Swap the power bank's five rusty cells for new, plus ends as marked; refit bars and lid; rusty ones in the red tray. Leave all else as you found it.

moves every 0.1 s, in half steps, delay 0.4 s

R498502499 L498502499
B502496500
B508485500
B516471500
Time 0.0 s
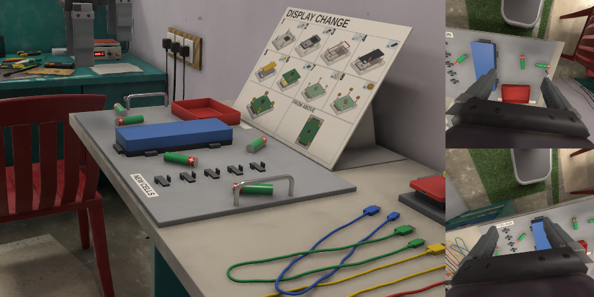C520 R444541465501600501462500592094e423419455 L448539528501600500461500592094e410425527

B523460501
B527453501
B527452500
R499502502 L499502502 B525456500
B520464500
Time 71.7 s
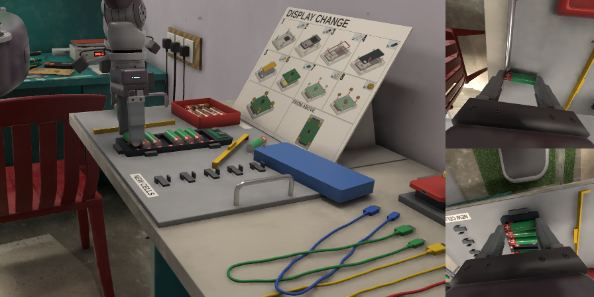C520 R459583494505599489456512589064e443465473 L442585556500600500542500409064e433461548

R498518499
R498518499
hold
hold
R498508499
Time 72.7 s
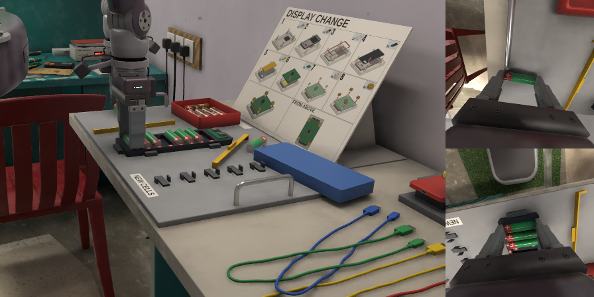C520 R459585494500600500456500590074e446464471 L442585556499600500542500409064e433461548

R544476503500454500500 L503442488499514497500
R566490504502430501500 L509430478498528499500
R586496508502412501500 L522450459498558499500
R596496510500402500500 L532482444496588498500
R602496510500396500500 L538500436495604496500
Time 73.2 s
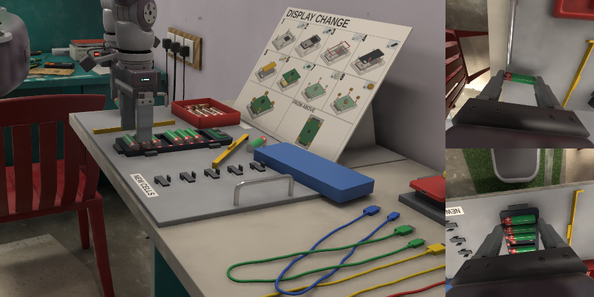C520 R463581495500600500441500581074e448461469 L442579556501600500538500407064e430454546

R602496510500396500500 L540502432496606494500
R599494512501398498500 L538500431496606494500
R597494511501398498500 L538500431496606494500
R597496511501398498500 L537500433497606492500
R596496510501402498500 L539502434498606490500
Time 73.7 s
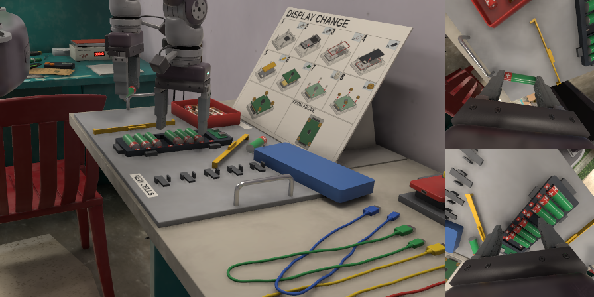C520 R488579498499600500400499506074e461467466 L450572542502600497464498407064e433449534

R585496510503414499500 L540502432496606490500
R569498507503428499500 L538502431498608490500
R546500504501450498500 L537500433498606488500
R529500504501468498500 L538500431499608487500
R514500502501484498500 L538500431499606487500
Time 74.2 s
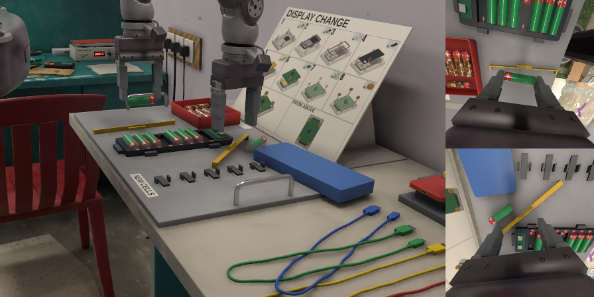C520 R513577501499600500432500426074e473478465 L461572525504600493403502477064e438450522

L536502435499602487500
L533512442498590488500
L527522453500576489500
L516532472499548491500
L505536487500520496500
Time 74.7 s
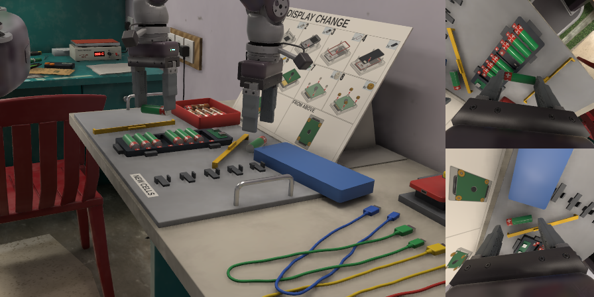C520 R521577502500600500455500411074e476483465 L471572507506599489425511566064e440452511

L499526497
hold
L498502499
hold
R498500499
